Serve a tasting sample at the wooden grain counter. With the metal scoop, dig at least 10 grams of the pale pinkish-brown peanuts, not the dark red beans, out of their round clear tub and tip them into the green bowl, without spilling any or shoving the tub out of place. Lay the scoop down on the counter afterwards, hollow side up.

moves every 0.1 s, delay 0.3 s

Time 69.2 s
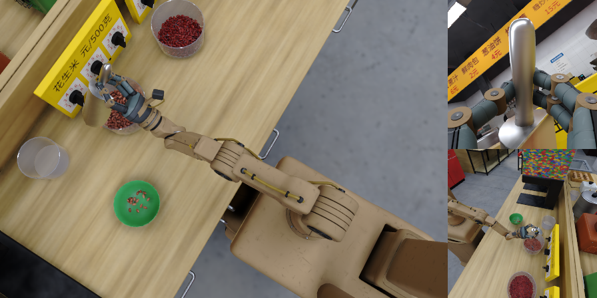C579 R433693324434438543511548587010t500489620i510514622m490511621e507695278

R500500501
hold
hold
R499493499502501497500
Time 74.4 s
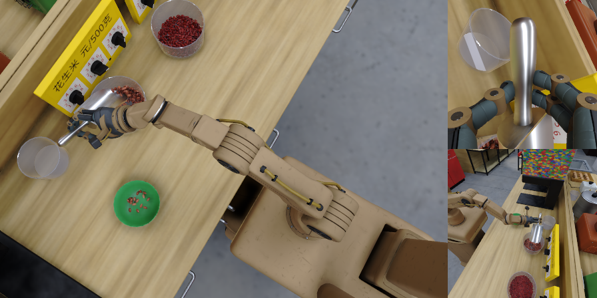C579 R417705299410544494462430560010t500488621i510514622m490511621e509657279

R511500467504494498500
R514498462502493499500
R516498460500493499500
R516498459499493500500
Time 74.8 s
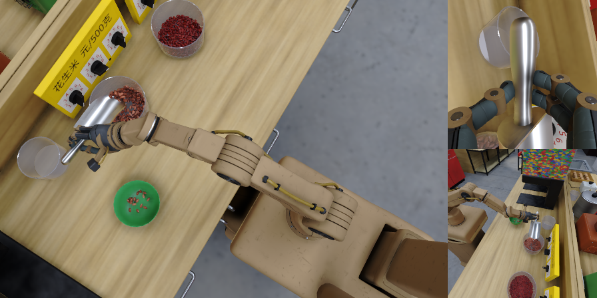C579 R419707287415553495451426546010t500488621i510514622m490511621e509650271

R516499459499492500500
R516499460500492500500
R517499460500492500500
R517500460499492500500t500523487i500477488m500484493
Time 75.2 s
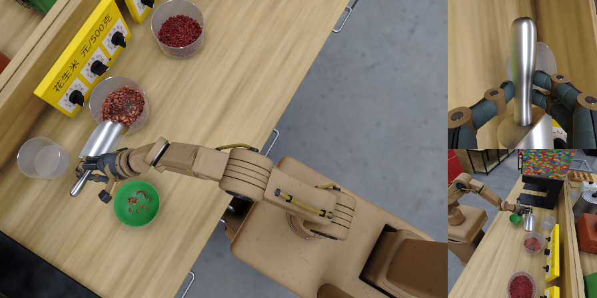C579 R424706271416553488447426541010t500488621i510514622m490511621e512644266

R517502461499491500500
R518504461499491500500
R518505461499491500500
R517506462499491500500
